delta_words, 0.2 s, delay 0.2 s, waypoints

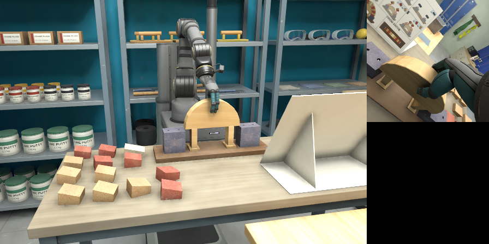R 100 255 973, 1 100 0, 20 0 -98, 30, tips 12 16 104, 17 59 105, 3 59 105. Base. Camera 423, 0 30 95, 100 1 0

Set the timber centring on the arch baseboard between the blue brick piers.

R down 4 tipaway 0 close 15t501512497i500492498m500496499 B500500499
